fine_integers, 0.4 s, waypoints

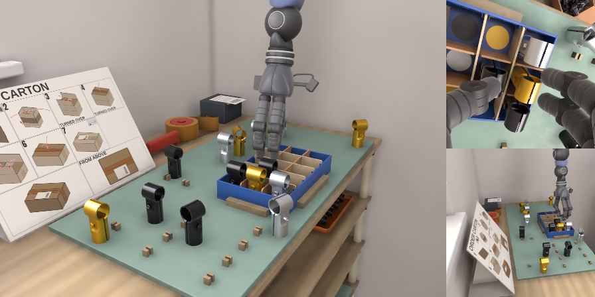R 258 -718 137, 23 8 -97, 91 35 24, 41, tips 0 -33 177, 15 31 178, -15 31 179. Base. Camera 949 -264 470, -70 -60 -38, -65 76 -1
25801,-71764,13742,16876,24559,2937,4124,0,-3289,17655,1517,3100,17833,-1517,3071,17859,0,0,0

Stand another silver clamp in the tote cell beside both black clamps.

31165,-67553,14242,10279,28633,3470,4122,0,-3311,17650,1517,3132,17827,-1517,3103,17853,-7,1,-1
